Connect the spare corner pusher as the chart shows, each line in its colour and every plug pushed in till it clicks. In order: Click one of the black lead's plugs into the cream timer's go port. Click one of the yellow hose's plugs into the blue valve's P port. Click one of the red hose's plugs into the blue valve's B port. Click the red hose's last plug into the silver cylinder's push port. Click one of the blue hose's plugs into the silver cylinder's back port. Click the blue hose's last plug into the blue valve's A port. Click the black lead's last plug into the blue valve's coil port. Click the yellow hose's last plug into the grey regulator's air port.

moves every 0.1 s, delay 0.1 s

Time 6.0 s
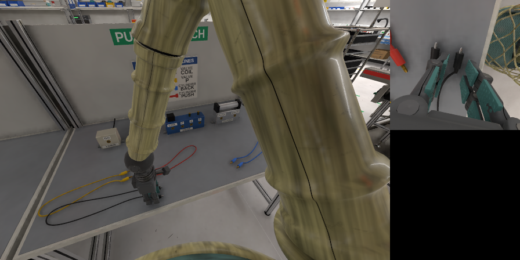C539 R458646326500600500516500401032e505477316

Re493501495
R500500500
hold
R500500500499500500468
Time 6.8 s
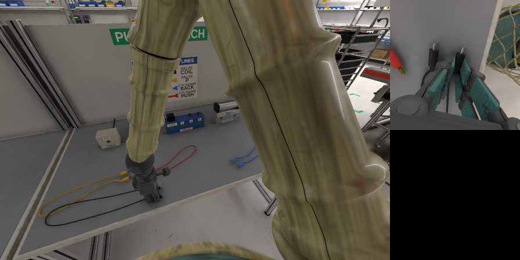C539 R458647326500600500515500401013e502478315

hold
R500497500e499498495
R497485502501499500500e506490488
R492471505502497501500e517483485
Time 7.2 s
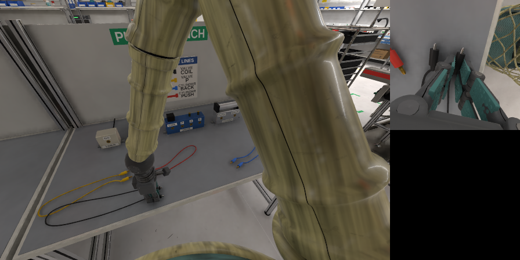C539 R458646326500600500516500401012e502477314

R481464513505489505500e521481485
R470466522509479509500e518485487
R462473528512473510500e510492493
R457480531512470508500e503500502
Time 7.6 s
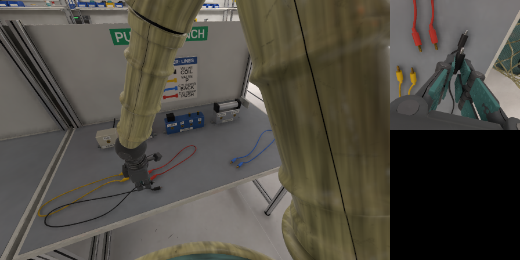C539 R448631334490599509537512408012e509470308

R455486533510468503500e503511521
R454490534509467498500e506521538
R453494535508467496500
R453498535507467496500
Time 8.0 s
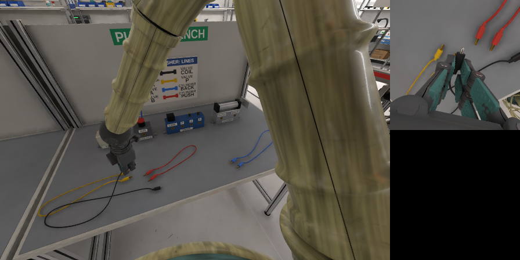C539 R428626348482597515576524439012e512475317

R453501535508467496500
R454503536508468496500e493542541
R455507535505468494500
R458510535501468491500
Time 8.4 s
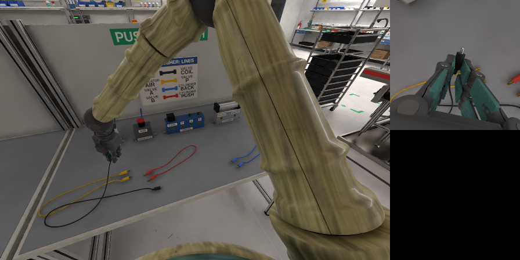C539 R408626364481597516597521485012e511491337

R462514534497471487500
R466516531494475486500e470567529
R473517527493482489500e474563523
R481517525495489493500e477548513
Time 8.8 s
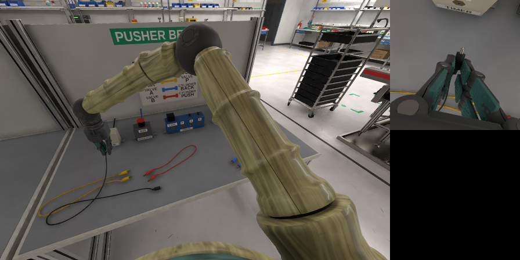C539 R392632378496600503597503526012e503519353

R488514520e483529505
R492509513501499499500e490515501
R497504506501500500500
hold
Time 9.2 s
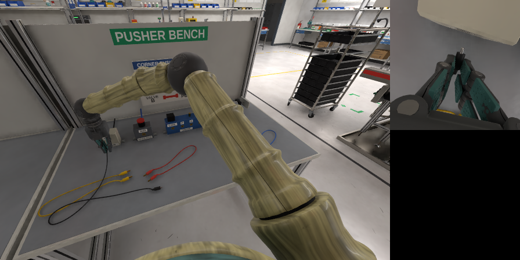C539 R387638386500600500595500532012e495535357

hold
hold
R496501502500499500500
R493502505
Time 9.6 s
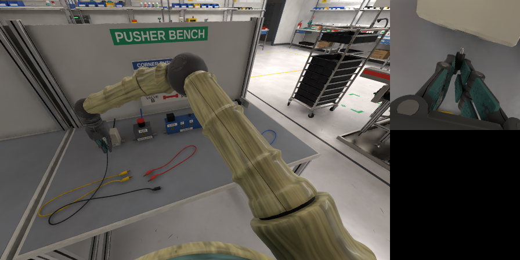C539 R387638387500600500595500532012e495535357

R493502507
R496500507
R498499507
R499499506
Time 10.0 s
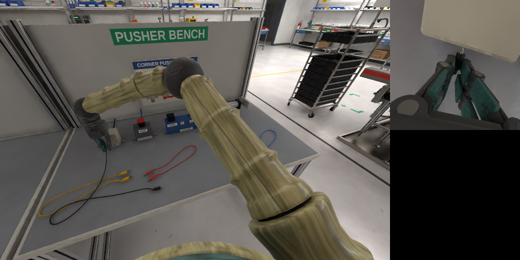C539 R384638389500600500594500533012e492537357

R498500506
R498500506501500500500
hold
hold
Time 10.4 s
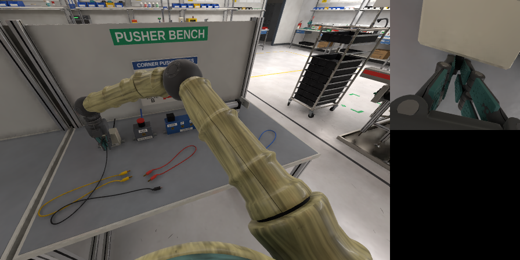C539 R384638392500600500594500533012e491539357

R498499505
R497499508502500501500
R496499509
R496499509
